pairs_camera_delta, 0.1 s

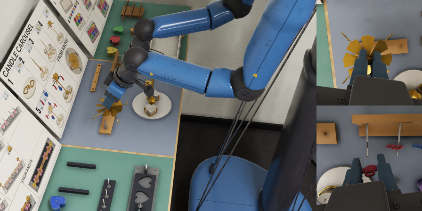R -104 -91 1613, -27 69 67, -6 -71 70, 28. L -159 -11 1441, -43 53 73, 36 -64 68, 11. Base. Camera 1954, 3 -71 -70

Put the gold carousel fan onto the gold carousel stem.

R: position x=+20 y=-8 z=+2 rotation rx=+0.9 ry=-13.1 rz=-14.8 grip=-3 | L: position x=+38 y=-45 z=-2 rotation rx=-2.1 ry=+7.8 rz=+7.1 grip=-2 | base forward=+0 left=+0 turn_left=+0.0
